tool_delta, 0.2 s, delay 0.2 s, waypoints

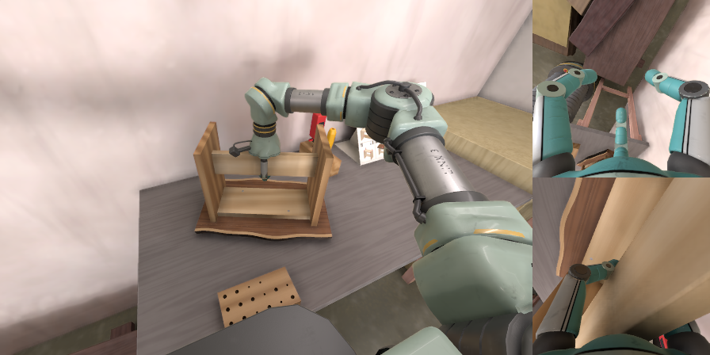R -2 434 512, 1 100 -1, 4 1 100, 0, tips 0 -9 144, 5 1 145, -4 1 146. L -818 329 -53, -1 100 -3, -97 0 24, 75, tips 0 45 146, 39 -23 146, -39 -23 146. Base. Head -22 41. Camera 1449, 0 65 76, 100 0 0

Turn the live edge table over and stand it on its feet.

R500499435501501501550t500531476i463481459m539478454 L502499499500500500499t500500500i500500500m500500500 B500500500
